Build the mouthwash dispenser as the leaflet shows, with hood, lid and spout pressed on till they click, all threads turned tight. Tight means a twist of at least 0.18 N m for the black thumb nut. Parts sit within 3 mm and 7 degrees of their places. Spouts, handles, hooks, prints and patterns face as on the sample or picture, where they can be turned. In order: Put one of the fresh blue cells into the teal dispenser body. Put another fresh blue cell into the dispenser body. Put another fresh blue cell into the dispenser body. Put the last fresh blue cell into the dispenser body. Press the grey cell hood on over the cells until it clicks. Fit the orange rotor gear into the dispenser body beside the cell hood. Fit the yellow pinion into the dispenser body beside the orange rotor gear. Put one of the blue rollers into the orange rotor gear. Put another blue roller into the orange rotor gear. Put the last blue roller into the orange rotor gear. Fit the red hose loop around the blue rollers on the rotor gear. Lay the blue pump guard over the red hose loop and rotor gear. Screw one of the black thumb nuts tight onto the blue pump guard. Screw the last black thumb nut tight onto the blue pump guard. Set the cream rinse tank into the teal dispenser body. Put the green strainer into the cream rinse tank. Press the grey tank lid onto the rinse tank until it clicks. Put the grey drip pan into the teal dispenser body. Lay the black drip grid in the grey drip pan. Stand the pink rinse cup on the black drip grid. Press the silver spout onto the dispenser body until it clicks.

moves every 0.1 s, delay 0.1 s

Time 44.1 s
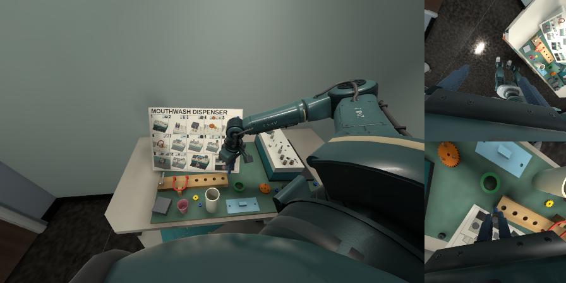C542 R523628348500600501430500428013e590543328 L391507260500600499581501559110e406481192 E465542

R549477509499499500500
R549477510
R548478510
R548479510e524511464
R549480510500499499500e521513466
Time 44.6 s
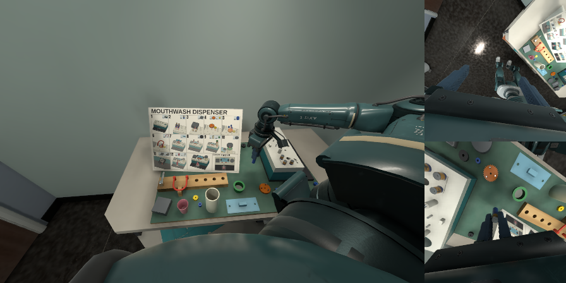C542 R550615354499600500431500428013e609547308 L391507260500600499581501559110e406481192 E465542

R550482510e516511470
R550484510e512510474
R551490510
R552499511
R543511509500499499500
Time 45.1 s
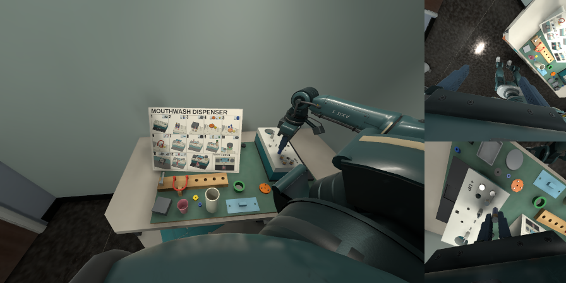C542 R579609360500600500432500427013e616552294 L391507260500600499581501559110e406481192 E465542

R525522505
R510521502
R503510501501500500500
hold
hold
